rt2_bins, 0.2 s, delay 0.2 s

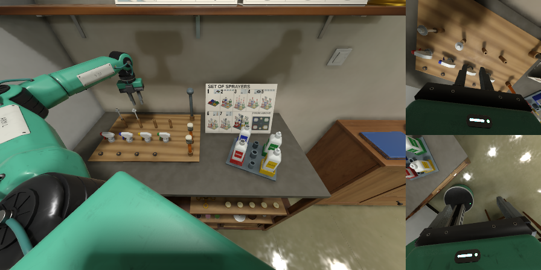R 452 -365 1293, 0 0 -100, 0 -100 0, 110. L 515 667 1078, 0 -1 -100, 67 -74 1, 29. Base. Head 29 46. Camera 124 41 1486, 61 34 -72, 49 -87 0

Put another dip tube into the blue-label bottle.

0 128 128 128 128 128 128 0 127 140 118 128 128 128 187 128 128 128 128 128
